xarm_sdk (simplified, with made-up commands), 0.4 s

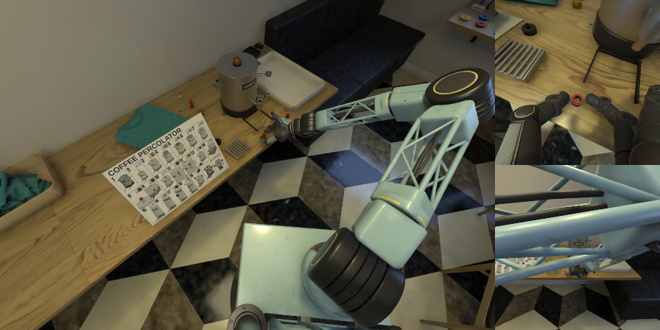R 729 175 24, 30 66 -69, 93 -37 5, 29, tips 0 -27 176, 30 122 159, 0 25 178, -30 125 157. Base. Camera 7 209 926, 50 4 -86, 8 -100 0
arm.set_servo_cartesian([729.0, 175.2, 24.2, 175.9, -46.2, 71.0])
arm.set_gripper_position(160)
arm.move_thumb(0.0, -26.7, 175.9)
arm.move_index(30.3, 122.4, 159.1)
arm.move_middle(0.0, 25.2, 177.8)
arm.move_ring(-30.3, 124.8, 156.7)
base.move(0.0, 0.0, 0.0)

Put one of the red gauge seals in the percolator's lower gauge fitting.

arm.set_servo_cartesian([729.3, 174.9, 19.8, 175.8, -46.2, 71.0])
arm.set_gripper_position(76)
arm.move_thumb(0.0, -20.6, 174.7)
arm.move_index(30.3, 115.9, 164.6)
arm.move_middle(0.0, 16.2, 175.8)
arm.move_ring(-30.3, 117.8, 162.7)
